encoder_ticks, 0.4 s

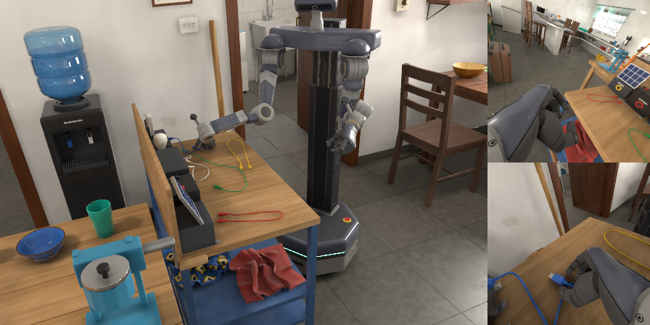R joints -13 48 47 48 -79 -105 173, 469 -416 15, 8 -69 -72, -99 0 -12, 14, tips 15 26 124, 15 67 125, 7 43 74, -10 40 66, -21 39 60. L joints 42 -7 -8 127 35 -68 33, 450 270 151, 58 -58 -57, -71 -70 0, 12, tips 17 -28 107, 18 -67 107, 6 -43 74, -10 -40 66, -22 -40 59. Torso joints 564. Base. Camera 1712 815 815, -70 -54 -46, -58 81 -6
1904,2593,2580,2596,1149,853,4012,14,15,26,124,15,67,125,7,43,74,-10,40,66,-21,39,60,2529,1973,1954,3494,2441,1275,2425,12,17,-28,107,18,-67,107,6,-43,74,-10,-40,66,-22,-40,59,564,0,0,2048

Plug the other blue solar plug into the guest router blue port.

1901,2596,2591,2598,1145,858,4009,9,15,29,124,15,64,125,7,43,74,-10,40,66,-21,39,61,2529,1974,1953,3494,2441,1275,2425,13,17,-28,107,17,-67,107,6,-43,74,-10,-40,66,-21,-40,58,564,0,0,2048
